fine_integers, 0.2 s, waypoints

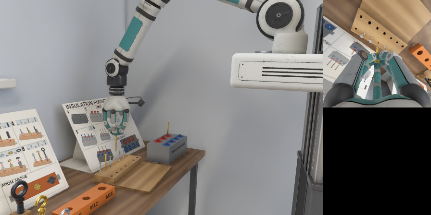R 624 -68 164, 1 0 -100, 35 94 0, 0, tips 0 -8 144, 7 -3 144, 5 6 144, -5 7 144, -8 -3 144. Base. Camera 99 858 432, 34 -93 -15, -94 -35 3
62382,-6797,16359,5579,30857,29,25,0,-837,14428,724,-252,14396,458,638,14428,-468,667,14365,-799,-260,14407,0,0,0

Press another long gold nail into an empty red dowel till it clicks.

61219,-10077,18485,5583,30901,23,0,0,305,13656,-986,332,13192,-641,-862,13127,517,-739,13213,924,287,13221,0,2,-2
